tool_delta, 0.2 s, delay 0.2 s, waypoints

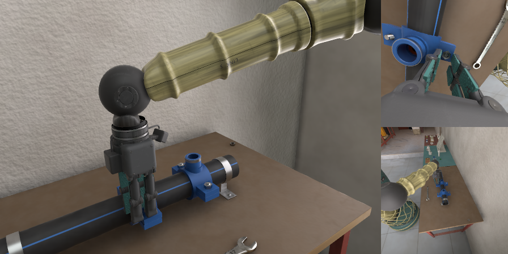R -115 354 478, 0 100 -1, 56 -1 -83, 24. Camera 453, -2 37 93, 100 4 0

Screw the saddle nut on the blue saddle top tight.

R501503500500500473500
